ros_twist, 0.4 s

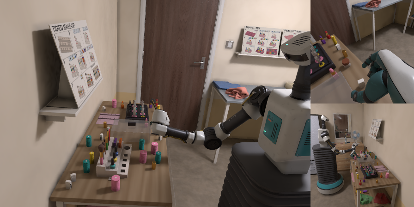R 463 -515 111, 36 -60 -72, -86 -52 0, 42, tips 15 8 124, 15 85 125, 7 44 74, -10 40 66, -21 39 60. Base. Camera 650 692 751, -13 -91 -39, -99 11 8

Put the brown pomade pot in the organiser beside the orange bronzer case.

twist: {linear: {x: 0.001, y: 0.001, z: 0.000}, angular: {x: 0.00, y: 0.00, z: 0.00}}
gripper: {position: 0.042}
thumb: {thumb_x: 0.000, thumb_y: 0.000, thumb_z: 0.000}
index: {index_x: 0.000, index_y: 0.000, index_z: 0.000}
middle: {middle_x: 0.000, middle_y: 0.000, middle_z: 0.000}
ring: {ring_x: 0.000, ring_y: 0.000, ring_z: 0.000}
little: {little_x: 0.000, little_y: 0.000, little_z: 0.000}
cmd_vel: {linear: {x: 0.056, y: 0.084}, angular: {z: -0.210}}
